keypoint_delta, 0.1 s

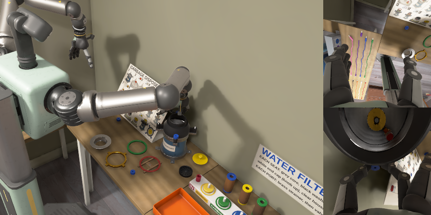R 157 1000 1290, -2 95 33, -100 -1 -4, 22, tips 0 -24 146, 23 103 129, 0 16 147, -23 103 129. L -378 853 1517, 0 100 -1, 76 0 -65, 126, tips 0 76 145, 23 -74 147, 0 -74 147, -23 -74 147. Base. Camera 1201, 4 60 80, 100 -7 0

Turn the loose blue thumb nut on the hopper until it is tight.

R499501491494500499507500501t500506498i500501500m500500500r500500500 L500500500 B500500500
